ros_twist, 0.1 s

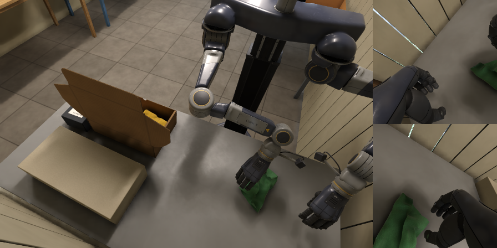R 476 117 853, 0 0 -100, 94 -35 0, 38, tips 15 21 125, 21 73 125, 4 74 126, -13 74 122, -27 75 109. L 521 312 906, 0 0 -100, -94 34 0, 40, tips 15 -19 124, 21 -74 125, 4 -74 125, -12 -75 122, -27 -77 109. Base. Camera 858 -24 1642, -55 -21 -81, -40 92 4

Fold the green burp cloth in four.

right_twist: {linear: {x: 0.021, y: 0.012, z: -0.086}, angular: {x: 0.00, y: 0.00, z: 0.00}}
right_gripper: {position: 0.034}
right_thumb: {thumb_x: -0.001, thumb_y: 0.032, thumb_z: 0.000}
right_index: {index_x: 0.000, index_y: -0.030, index_z: 0.000}
right_middle: {middle_x: 0.000, middle_y: -0.031, middle_z: 0.000}
right_ring: {ring_x: 0.000, ring_y: -0.031, ring_z: 0.000}
right_little: {little_x: 0.000, little_y: -0.022, little_z: 0.000}
left_twist: {linear: {x: 0.000, y: 0.000, z: 0.000}, angular: {x: 0.00, y: 0.00, z: 0.00}}
left_gripper: {position: 0.040}
left_thumb: {thumb_x: 0.000, thumb_y: 0.000, thumb_z: 0.000}
left_index: {index_x: 0.000, index_y: 0.000, index_z: 0.000}
left_middle: {middle_x: 0.000, middle_y: 0.000, middle_z: 0.000}
left_ring: {ring_x: 0.000, ring_y: 0.000, ring_z: 0.000}
left_little: {little_x: 0.000, little_y: 0.000, little_z: 0.000}
cmd_vel: {linear: {x: 0.000, y: 0.000}, angular: {z: 0.00}}
